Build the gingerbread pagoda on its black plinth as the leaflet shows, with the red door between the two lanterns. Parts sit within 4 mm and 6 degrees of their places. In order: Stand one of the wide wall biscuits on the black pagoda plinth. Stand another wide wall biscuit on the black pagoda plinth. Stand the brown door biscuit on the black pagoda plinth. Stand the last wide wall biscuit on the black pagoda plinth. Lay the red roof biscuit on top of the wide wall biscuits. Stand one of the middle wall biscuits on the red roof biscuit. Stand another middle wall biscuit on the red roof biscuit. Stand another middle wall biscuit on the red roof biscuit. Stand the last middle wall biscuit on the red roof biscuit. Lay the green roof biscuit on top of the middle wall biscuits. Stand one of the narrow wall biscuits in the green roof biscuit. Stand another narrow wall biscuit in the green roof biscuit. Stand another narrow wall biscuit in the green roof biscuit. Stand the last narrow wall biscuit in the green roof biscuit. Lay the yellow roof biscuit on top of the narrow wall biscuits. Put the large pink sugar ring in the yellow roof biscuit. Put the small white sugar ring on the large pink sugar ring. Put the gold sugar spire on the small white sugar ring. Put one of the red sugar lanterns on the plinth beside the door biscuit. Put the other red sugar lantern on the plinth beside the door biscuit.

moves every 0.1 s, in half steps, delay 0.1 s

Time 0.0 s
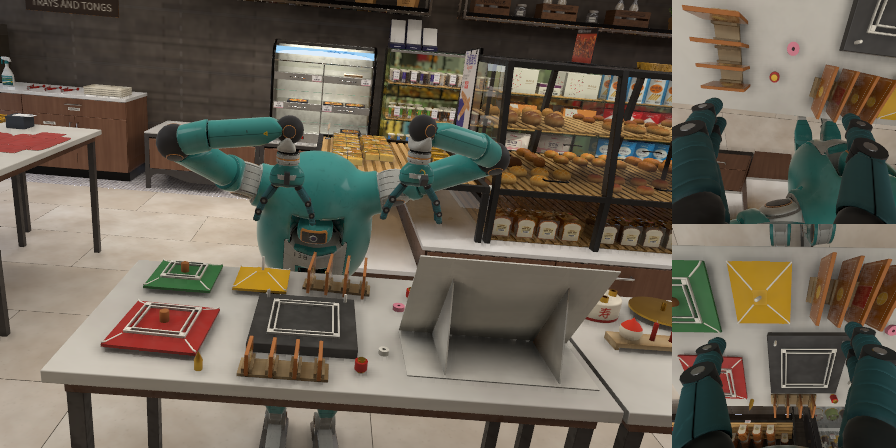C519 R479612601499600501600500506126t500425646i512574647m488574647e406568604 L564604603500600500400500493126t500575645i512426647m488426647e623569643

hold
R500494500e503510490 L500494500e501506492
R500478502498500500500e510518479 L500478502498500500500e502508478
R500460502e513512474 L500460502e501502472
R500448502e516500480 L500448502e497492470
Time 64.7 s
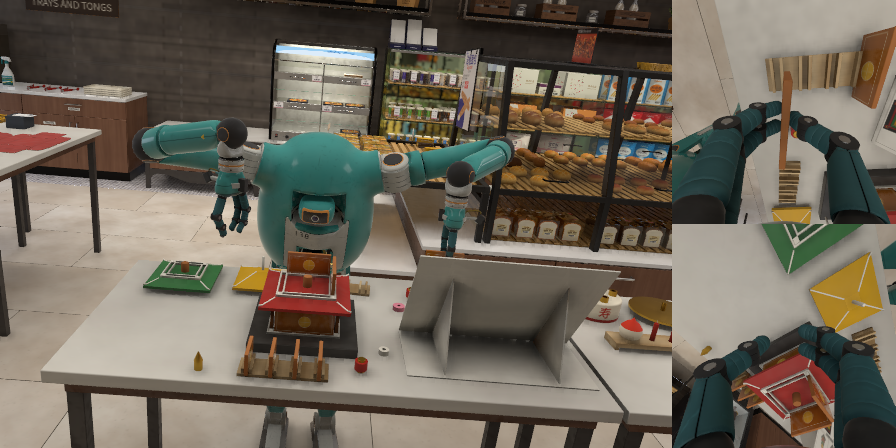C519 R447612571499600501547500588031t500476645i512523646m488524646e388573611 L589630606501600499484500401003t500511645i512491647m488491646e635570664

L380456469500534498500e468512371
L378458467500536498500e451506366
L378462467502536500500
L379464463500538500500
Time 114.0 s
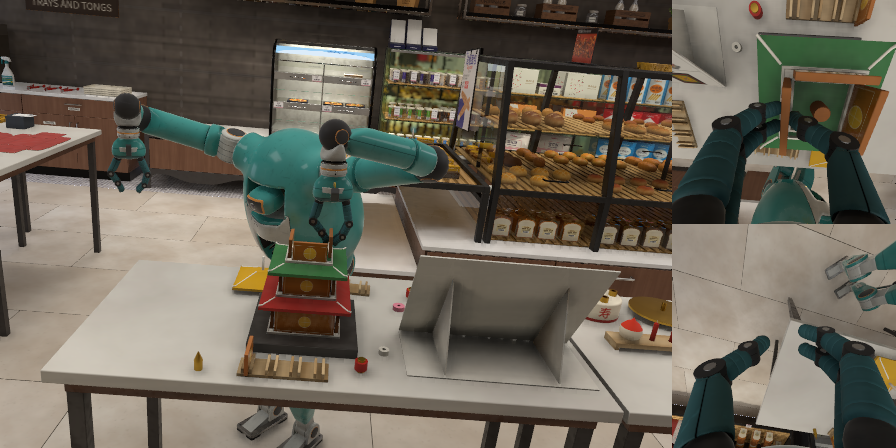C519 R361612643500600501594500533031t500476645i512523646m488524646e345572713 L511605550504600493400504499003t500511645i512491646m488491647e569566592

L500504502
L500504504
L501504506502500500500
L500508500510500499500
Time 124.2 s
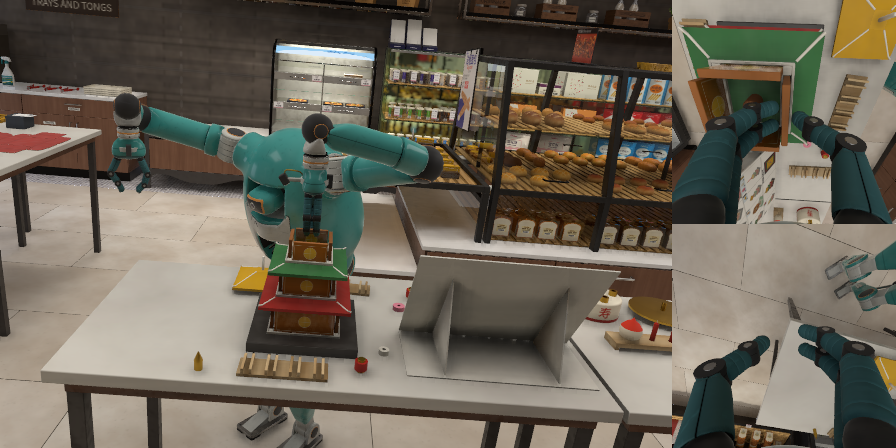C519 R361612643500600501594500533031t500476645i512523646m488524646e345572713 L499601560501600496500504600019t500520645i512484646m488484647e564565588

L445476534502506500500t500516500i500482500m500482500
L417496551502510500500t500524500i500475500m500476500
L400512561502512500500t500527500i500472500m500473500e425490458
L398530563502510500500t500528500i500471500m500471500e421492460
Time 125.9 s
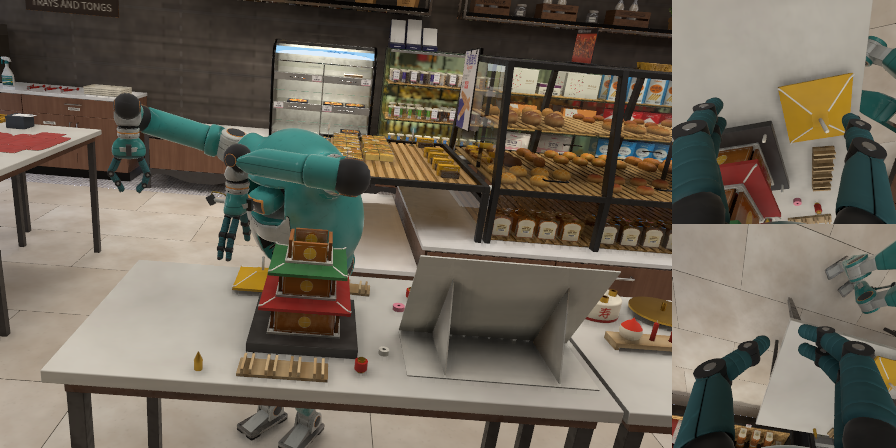C519 R361612643500600501594500533031t500476645i512523646m488524646e345572713 L449631591500600500523500597126t500575646i512426647m488426647e520573568

B491495534
B486492549
B483490559
B482489565
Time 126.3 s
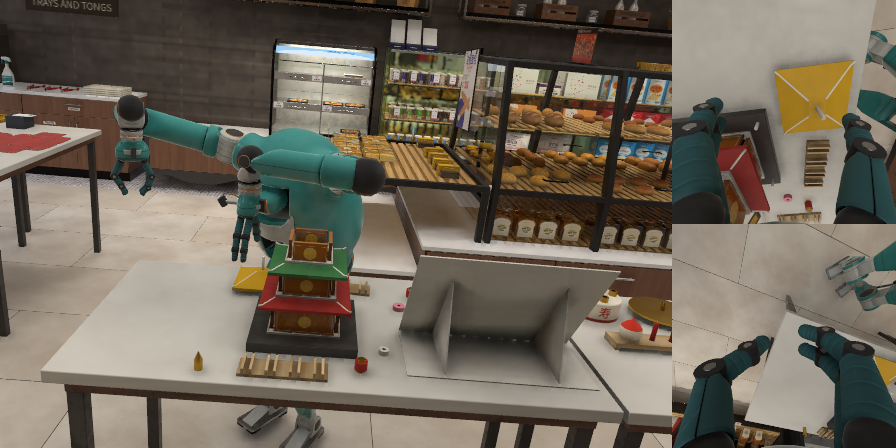C519 R369612635500600501590500544031t500476645i512523646m488524646e345572700 L462631593500600500512500599126t500575646i512426647m488426647e538573581

B483489564
B485490558
B488492548
B492495532
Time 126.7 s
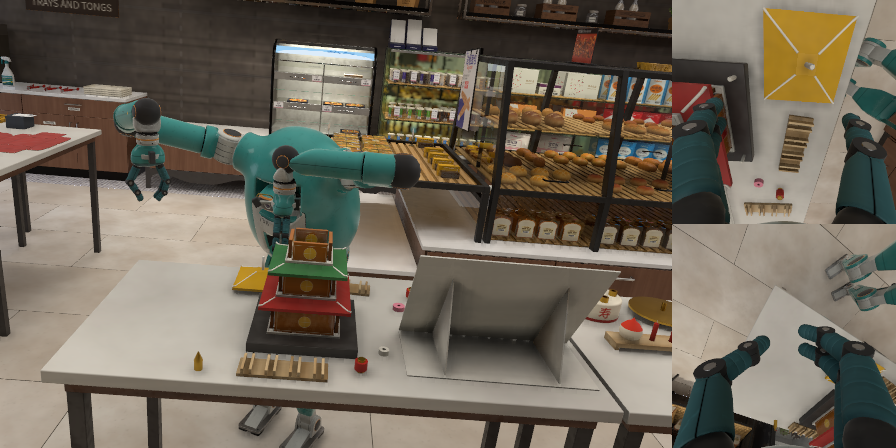C519 R382612625500600501581500558031t500476645i512523646m488524646e347572687 L480631599500600500495500600126t500575646i512426647m488426647e555573596

B496498515
hold
hold
hold
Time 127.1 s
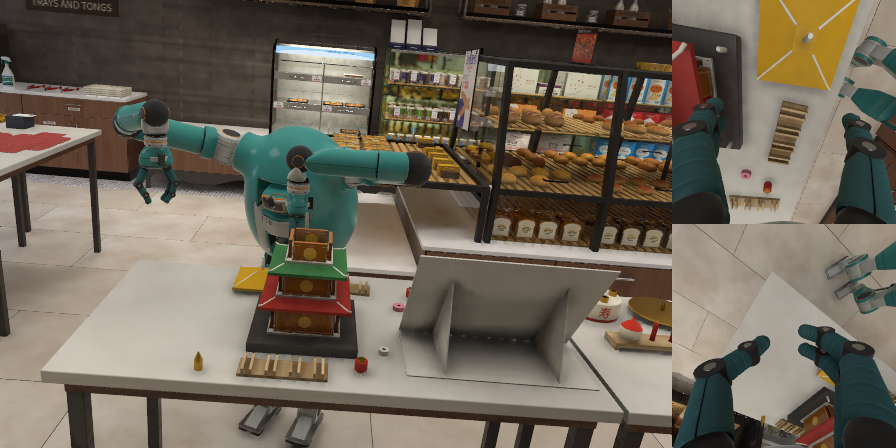C519 R387612622499600501578500563031t500476645i512523646m488524646e348572682 L487631602500600500489500599126t500575646i512426647m488426647e561573604

hold
L481498506500502500500
L457500511500506500500
L427518516500510500500
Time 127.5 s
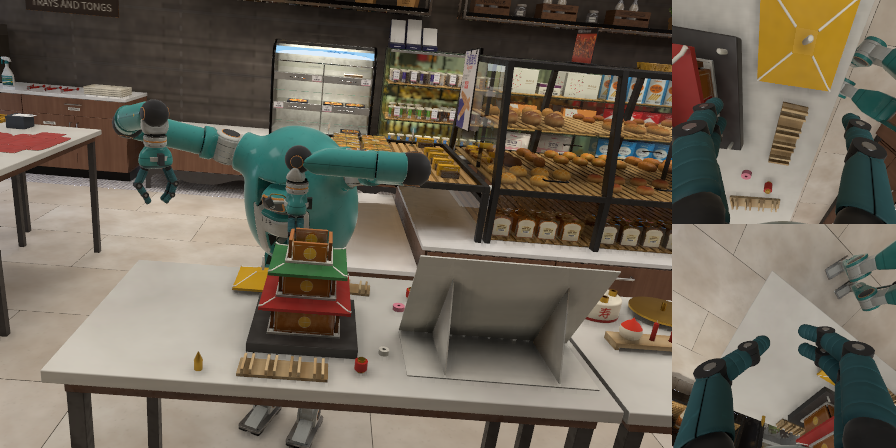C519 R387612622499600501578500563031t500476645i512523646m488524646e348572682 L484630602500600500491500600126t500575646i512426647m488426647e556573602

L410540520500510500500
L424550518500510500500
L451544513498508502500
L477526507498504502500
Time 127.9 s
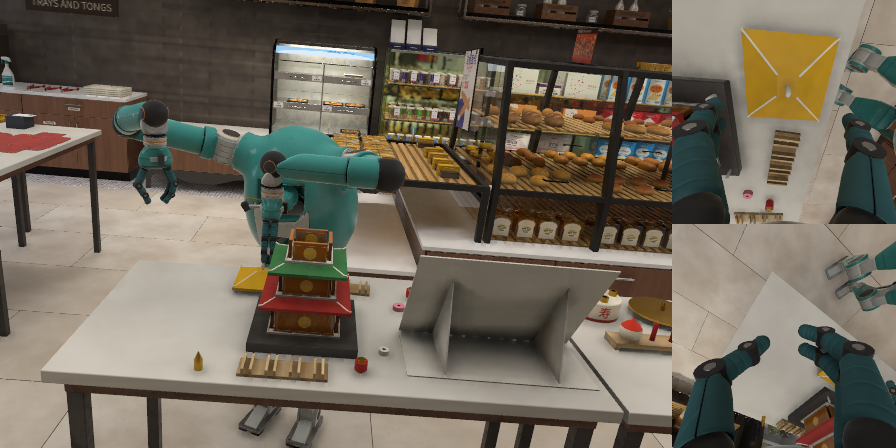C519 R387612622500600501578500563031t500476645i512523646m488524646e348572682 L467639606501600500498500600126t500575646i512426647m488426647e540579597

L492510501
hold
hold
Li500499500
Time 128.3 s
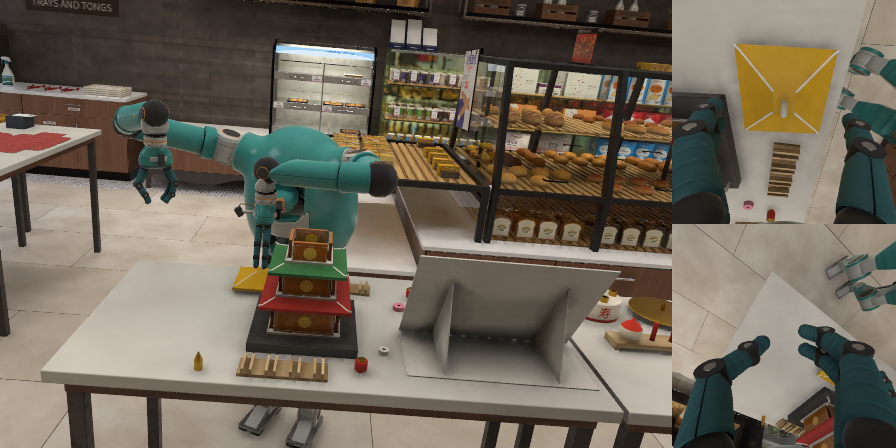C519 R387612622500600501578500563031t500476645i512523646m488524646e348572682 L465641606500600499499501600126t500575646i512426647m488426647e539579596

Lt500505498i500495498m500495498
Lt500514491i500486492m500486492
Lt500522484i500478486m500477486
Lt500522482i500476484m500476484
Li500483487
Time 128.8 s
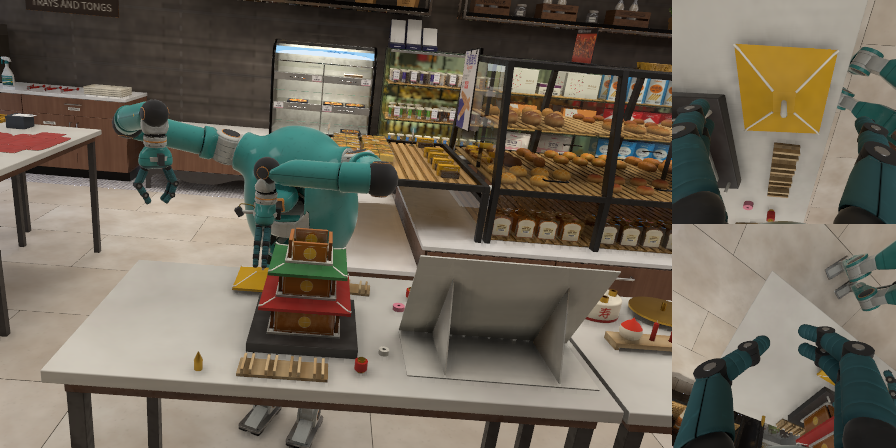C519 R387612622500600501578500563031t500476645i512523646m488524646e348572682 L465641606500600499499501600126t500594633i512407636m488407636e539579597

Lm500491493
Lt500503497
hold
Lt500496504i500505503m500504503
L500504500t500488510i500511507m500513508
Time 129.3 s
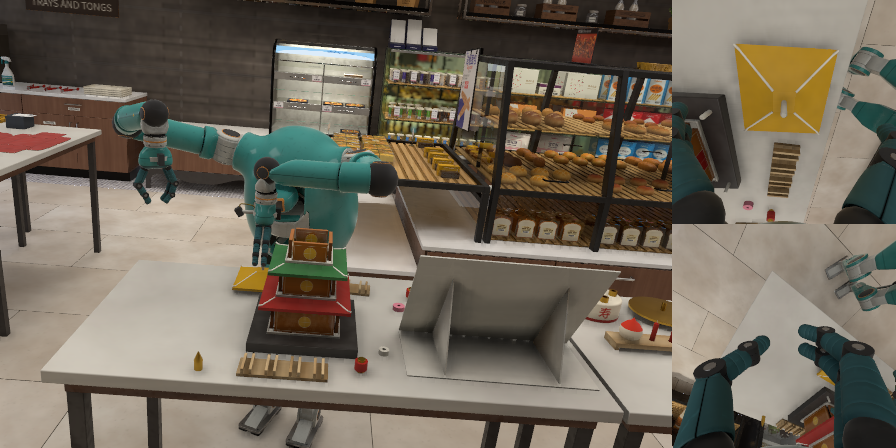C519 R387612622500600501578500563031t500476645i512523646m488524646e348572682 L465641606500600499499501600126t500601626i512401631m488399629e539579597

L500510498t500488510i500506503e502498500
L500520500t500495505i500505503m500510506
L500526500t500496503i500503502m500503501
L500530500t500499500i500503502m500503502
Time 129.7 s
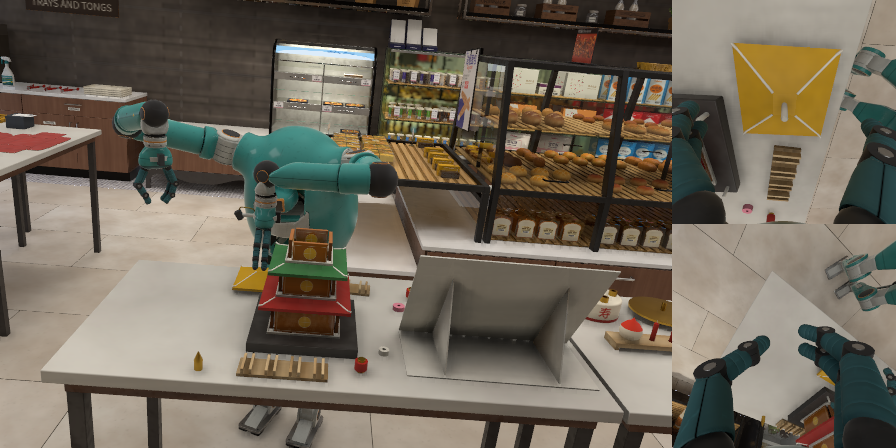C519 R387612622500600501578500563031t500476645i512523646m488524646e348572682 L466644606500600499499501600126t500592635i512409635m488411637e539580596

L500532500t500493504i500507504m500506504
L500532500t500498502i500502501m500501501
L500532500t500494504i500504502m500504502
L500532500t500502499i500499499m500498498
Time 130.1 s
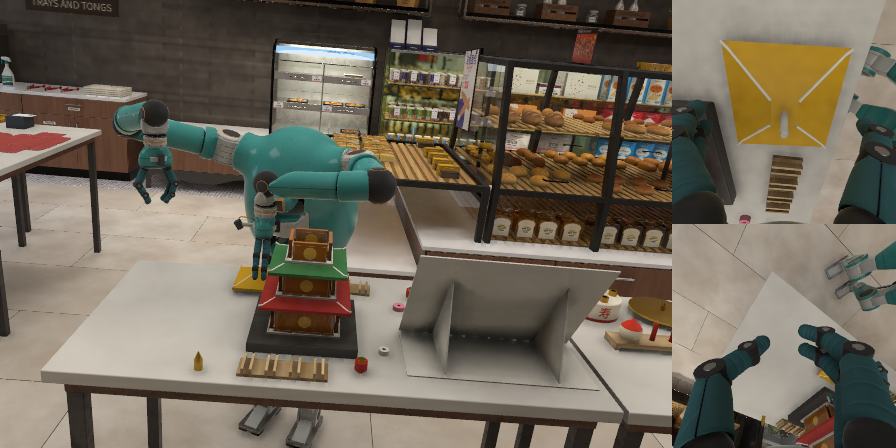C519 R387612622500600501578500563031t500476645i512523646m488524646e348572682 L466652606500600499499501600126t500587638i512413638m488414639e539585596

L500532500t500497502i500502502m500503503
L500532500t500497502m500502502
L500528500t500497503
L500522500t500497503i500504503m500506504
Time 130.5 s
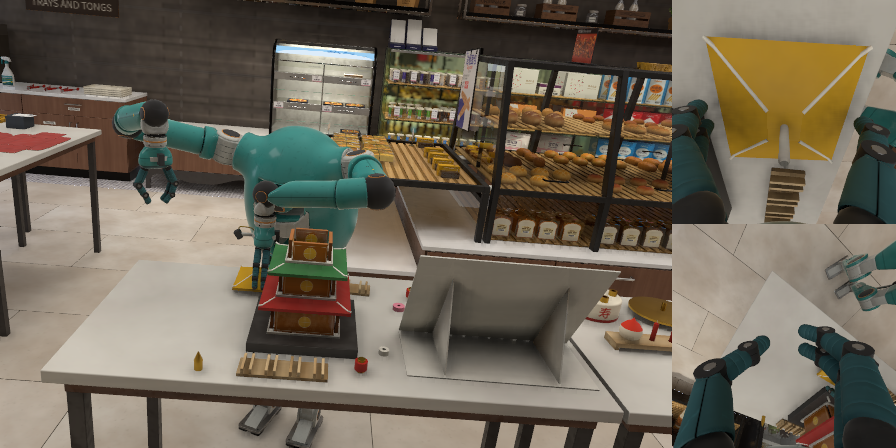C519 R387612622500600501578500563031t500476645i512523646m488524646e348572682 L466659606500600499499501600126t500584640i512415640m488416641e538589596

L500514500t500496502i500504503m500506503
L500508500t500494503i500505503m500506503
Lt500494503i500505503m500503501
Lt500501499i500505503m500501500
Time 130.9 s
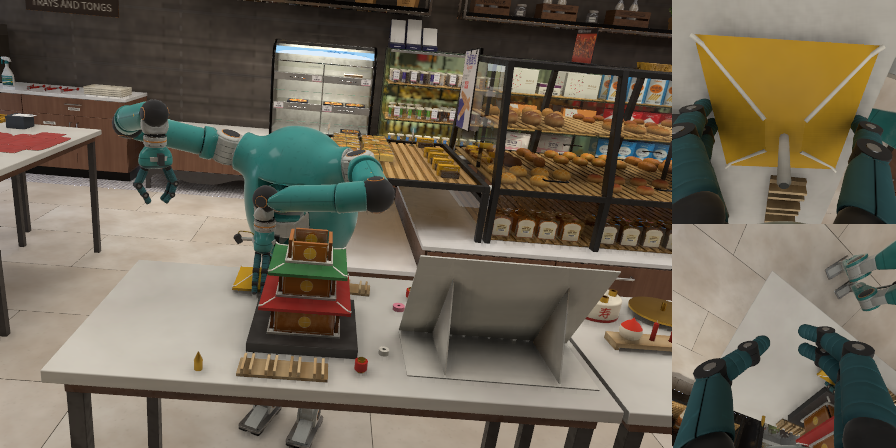C519 R387612622500600501578500563031t500476645i512523646m488524646e348572682 L466661606500600499499501600126t500581642i512419643m488420643e538590595

Lt500501499i500501500
Lt500494503i500505502m500506503
Lt500486506i500509504m500511505
Lt500480507i500513505m500515506
Lt500482506i500513505
L500494500t500482506i500514505m500516505
L500486500m500516506
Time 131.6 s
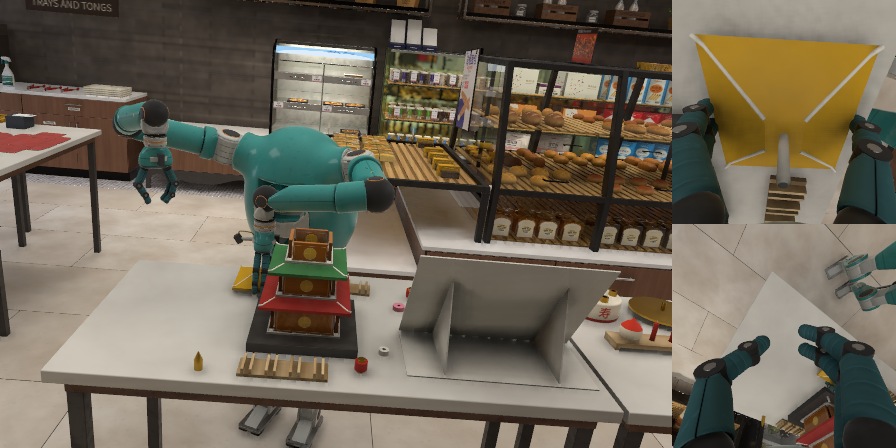C519 R387612622500600501578500563031t500476645i512523646m488524646e348572682 L466660606500600499499501600126t500579643i512421643m488421643e538590595

L500468498
L500456500
L500466500
hold
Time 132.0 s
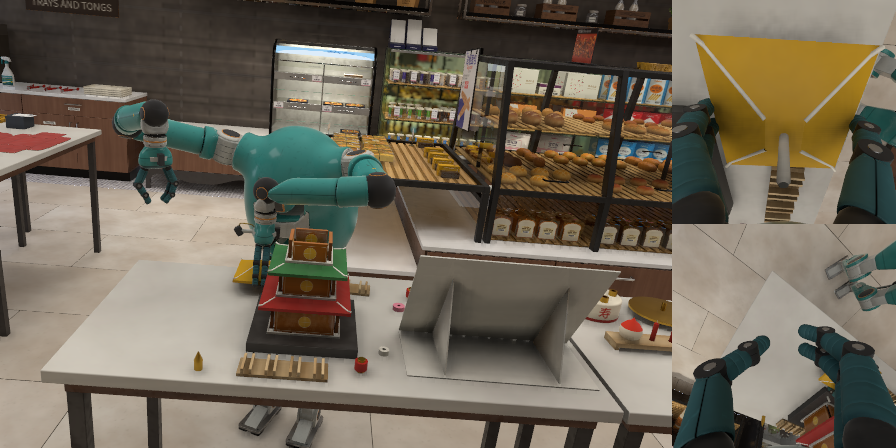C519 R387612622500600501578500563031t500476645i512523646m488524646e348572682 L466654606500600499499501600126t500580643i512421644m488421644e539587596

hold
hold
hold
L500456500e504468504
L502412498
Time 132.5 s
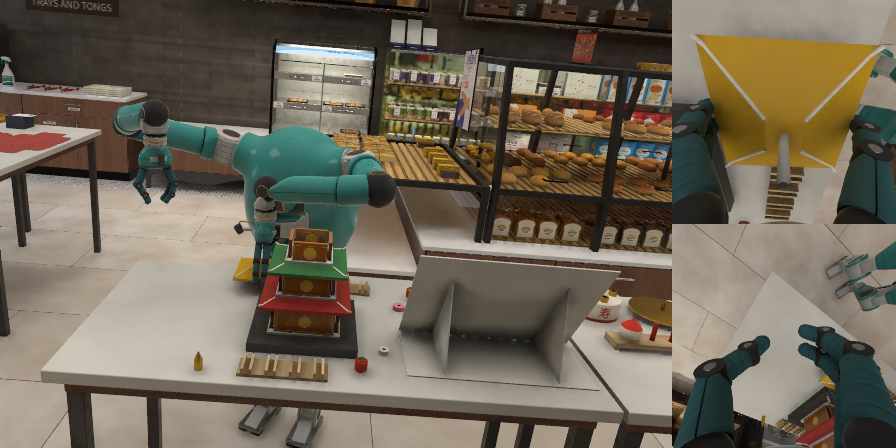C519 R387612622500600501578500563031t500476645i512523646m488524646e348572682 L466650606500600499499501600126t500580643i512421644m488421644e539584596

L505384491
L511376487
L515370474
L520372464e518442516
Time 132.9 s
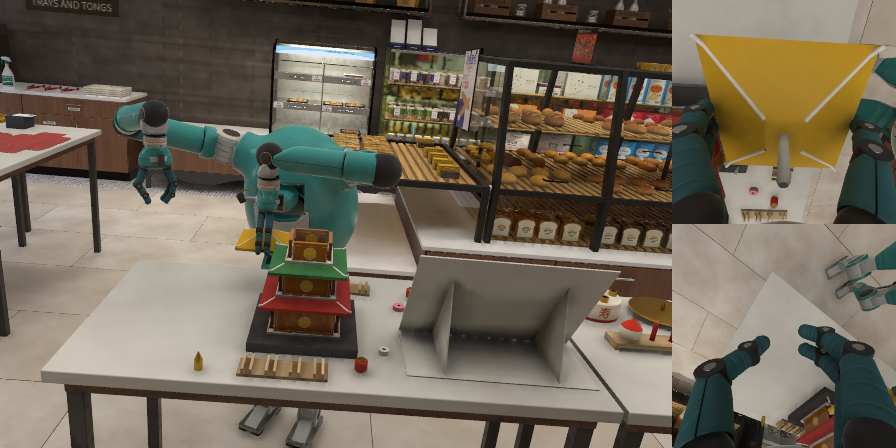C519 R387612622500600501578500563031t500476645i512523646m488524646e348572682 L467627604500600499499501600126t500580642i512421644m488421644e541574598

L530384446e518450518
L539400431500500498500e522464516
L549418412e522474514
L556436399e522472516
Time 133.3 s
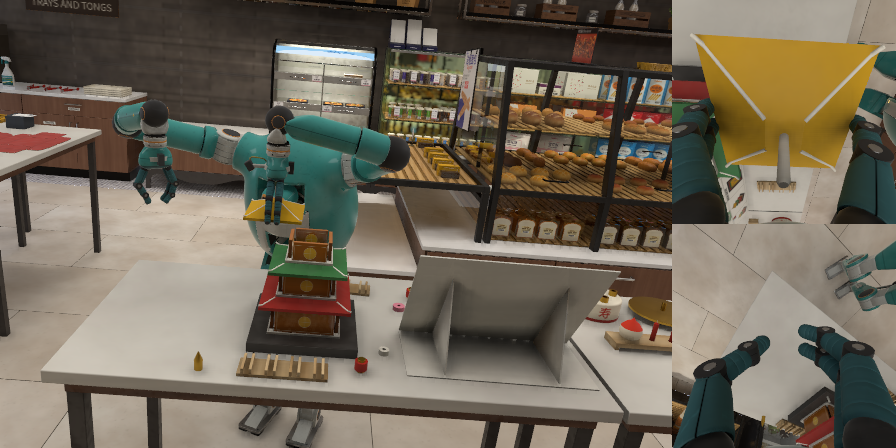C519 R387612622500600501578500563031t500476645i512523646m488524646e348572682 L476601588500600500499500600126t500580642i512421644m488421644e547562602

L561450393e516472514
L562464389e507476511
L564480385e498490504
L564496386e490500497
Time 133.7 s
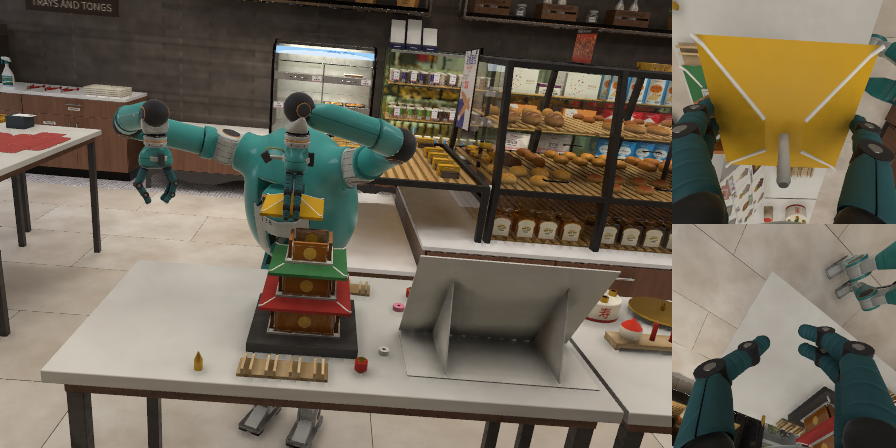C519 R387612622500600501578500563031t500476645i512523646m488524646e348572682 L491593565500600500499500600126t500580642i512421644m488421644e549558604

L552510406
L537518432
L518516464
hold
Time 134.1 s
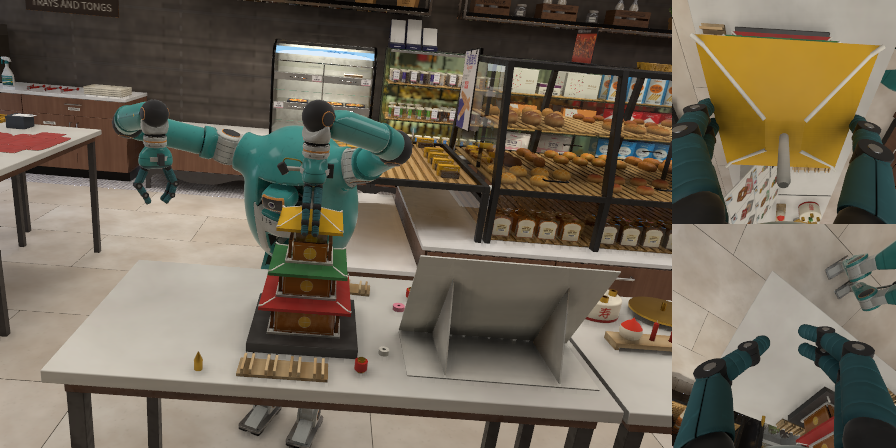C519 R387612622500600501578500563031t500476645i512523646m488524646e348572682 L500596550500600500499500600126t500580643i512421644m488421644e546560603

hold
hold
L500510500
L500520498500498498500
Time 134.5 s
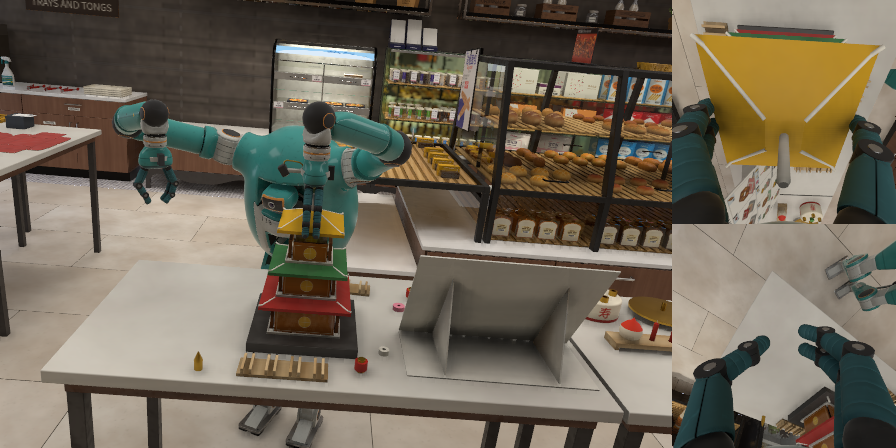C519 R387612622500600501578500563031t500476645i512523646m488524646e348572682 L500597549501600500499500600126t500580643i512421644m488421644e547560603

L500520500
L498516500
L500512500
L500510500
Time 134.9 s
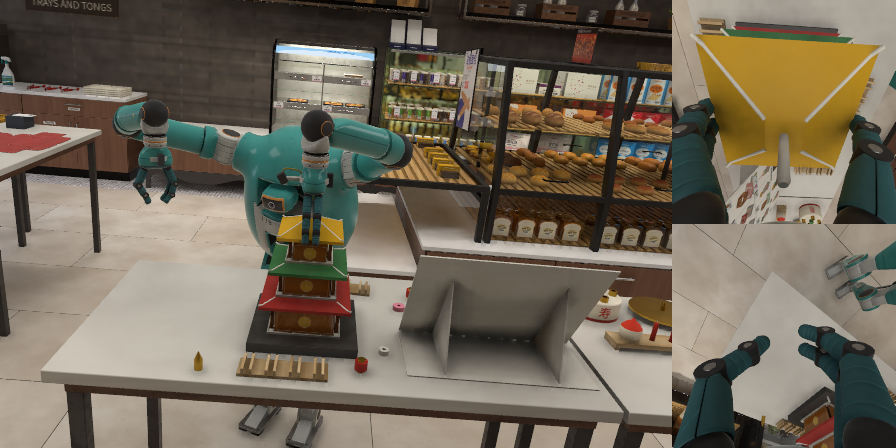C519 R387612622500600501578500563031t500476645i512523646m488524646e348572682 L500601549502600500498500600126t500580643i512421644m488421644e547562602

L500508500
L500506502
L500502502t500481507i500512505
hold
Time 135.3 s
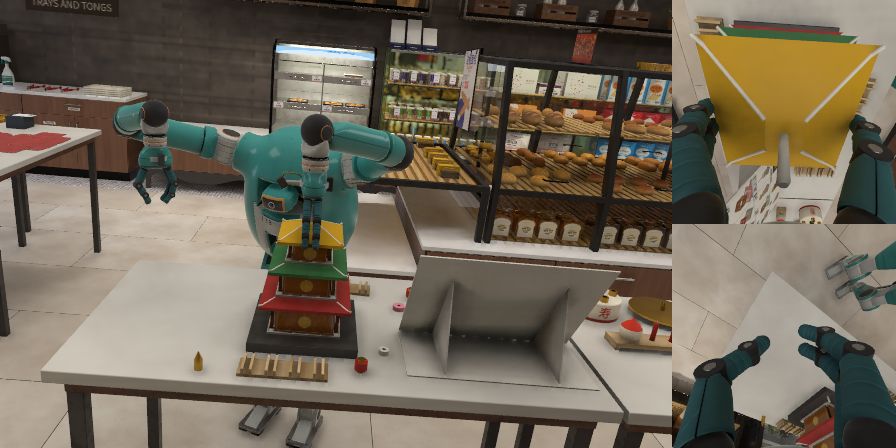C519 R387612622500600501578500563031t500476645i512523646m488524646e348572682 L500603549502600500498500600126t500580643i512421644m488421644e548563602

hold
L498502500t500491503i500506502m500508503
Lt500500499i500501500m500501500
L500502500t500502499i500499499m500499499
Lt500503498i500497498m500497498
Lt500503498i500496498m500496498
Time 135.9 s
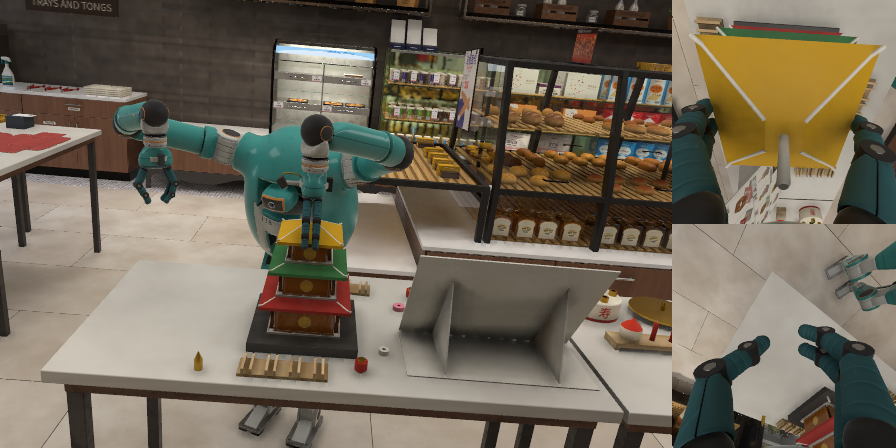C519 R387612622500600501578500563031t500476645i512523646m488524646e348572682 L500603549502600499498501600126t500581641i512419643m488420643e548563602

Lt500507495i500493495m500493495
Lm500494496
Lt500505497i500496497
hold
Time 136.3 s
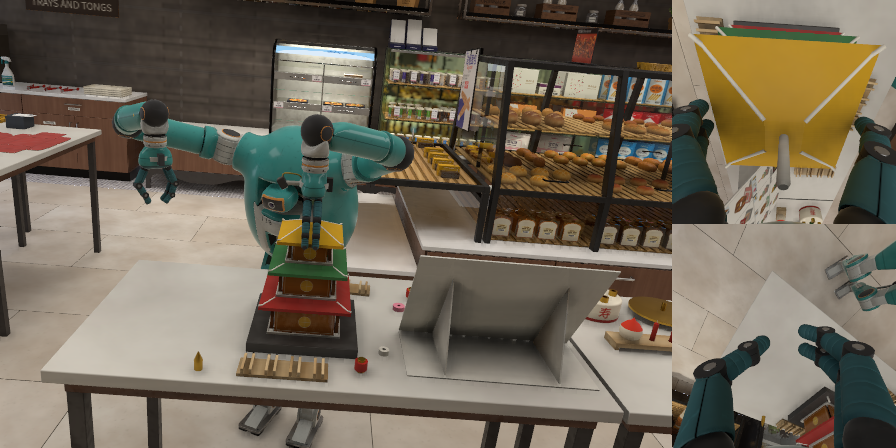C519 R387612622500600501578500563031t500476645i512523646m488524646e348572682 L500603549502600500498500600126t500588637i512413638m488413639e548563602

hold
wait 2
L500496500
L500490500
L500478500
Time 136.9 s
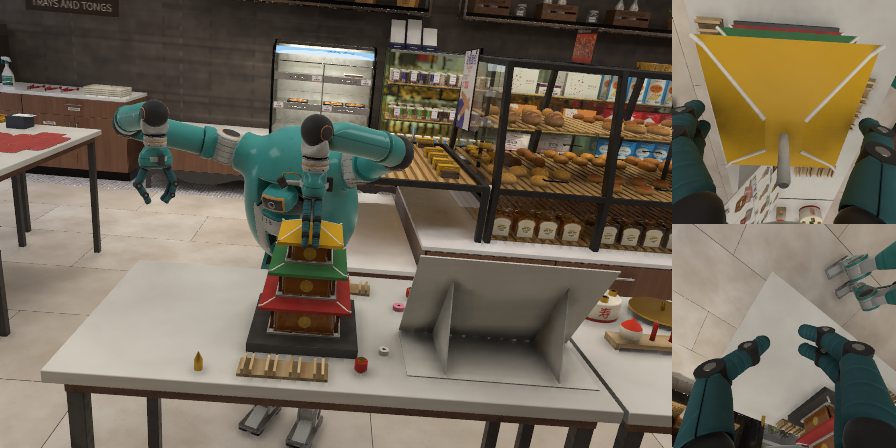C519 R387612622500600501578500563031t500476645i512523646m488524646e348572682 L500602549502600500498500600126t500589636i512412638m488412638e548563602

L500462500
L515458508t500491506i500508506m500509506
L541468522500496500500t500488508i500512508m500512508
L570482537500492500500t500488508i500512508m500512508
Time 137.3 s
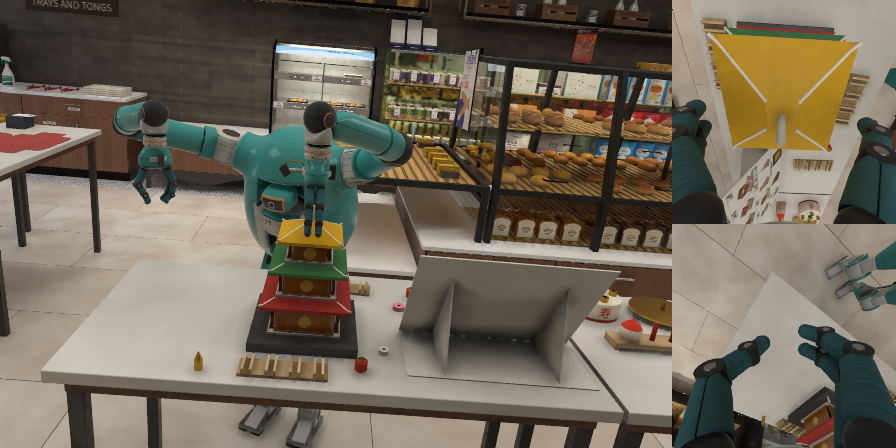C519 R387612622500600501578500563031t500476645i512523646m488524646e348572682 L503594552502600500497500600126t500583641i512417642m488418642e550560604

L596496550500490500500t500489505i500514505m500513505
L604514555500490500500t500490502i500514502m500514502
L602534555500490502500t500492501i500513501m500513501
L596554552502488502500i500512500m500511500
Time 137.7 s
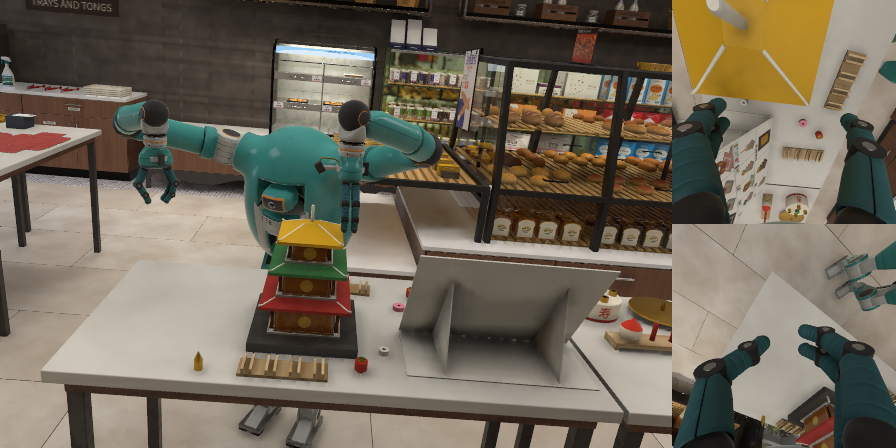C519 R387612622500600501578500563031t500476645i512523646m488524646e348572682 L525597563501600499489502599119t500570646i512434647m488434647e574562614

L586570547502488500500t500497500i500512500m500511500
L577584544502488500500t500492500i500511500m500511500
L573592540502488500500t500490500i500511500m500511500
L566596537502486500500t500490500i500512500m500511500
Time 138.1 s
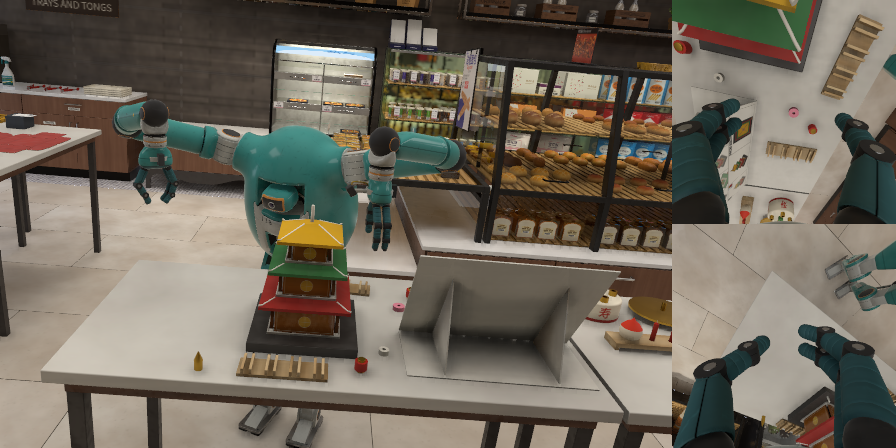C519 R387612622500600501578500563031t500476645i512523646m488524646e348572682 L542615573501600499480501598099t500563646i512447647m488447647e591567628

L562600534500488502500t500491500i500512500m500511500
L560602532500490502500t500491500i500512500m500511500
L558602532500490502500t500491500i500512500m500512500
L549592527500490500500t500491500i500512500m500512500
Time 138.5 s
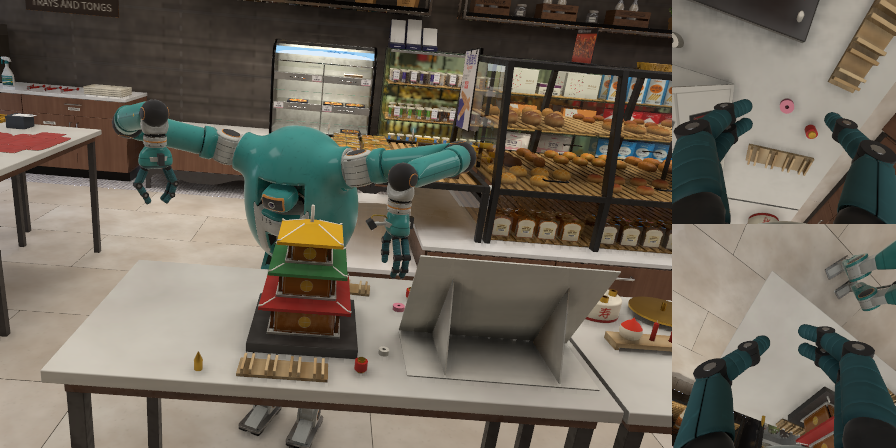C519 R387612622500600501578500563031t500476645i512523646m488524646e348572682 L556637580501600499472501596075t500552646i512461647m488460647e599569640

L537576522500490500500t500490500i500511500m500512500
L521550512t500490500i500505500m500505500
L511520505500498500500t500490500i500504500m500506500
Lt500489500
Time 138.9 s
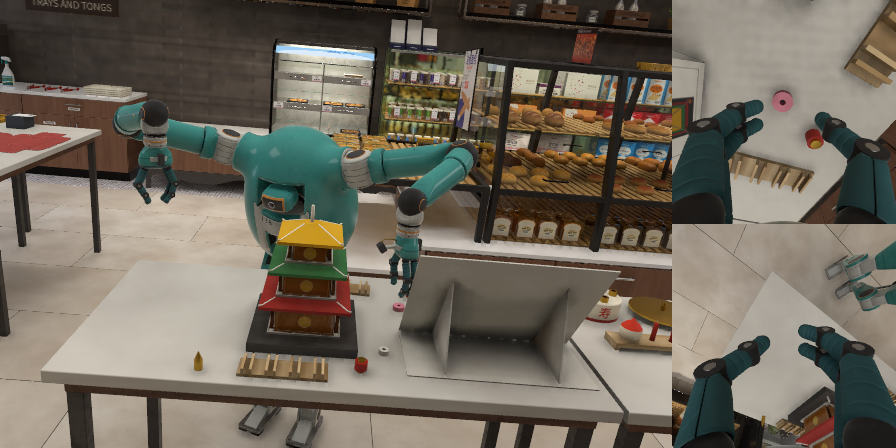C519 R387612622500600501578500563031t500476645i512523646m488524646e348572682 L561648584501600500468501595054t500541646i512470647m488469647e601569643

Lt500488500
L498500500t500496499i500505499m500504499
Lt500496500i500501500m500500499
L500502498t500498500
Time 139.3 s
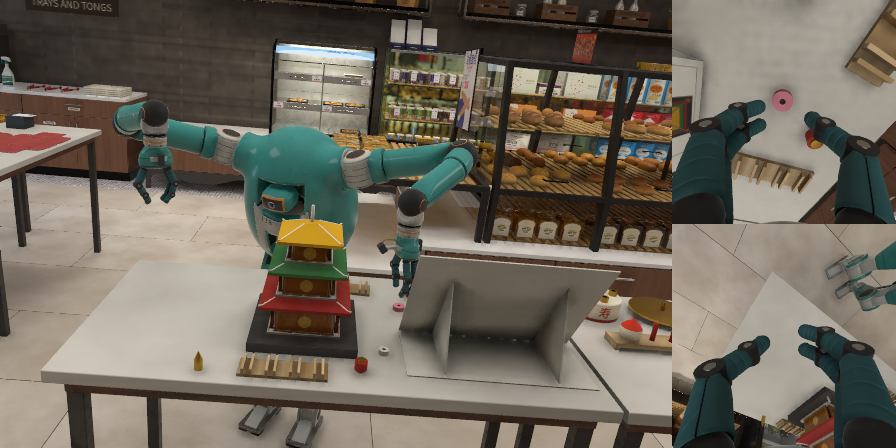C519 R387612622500600501578500563031t500476645i512523646m488524646e348572682 L561648584501600499468501595042t500532646i512473646m488473647e601569643

L500504498t500497500m500499500
L500520498
L500542500
L500548500t500494500i500505500m500504501
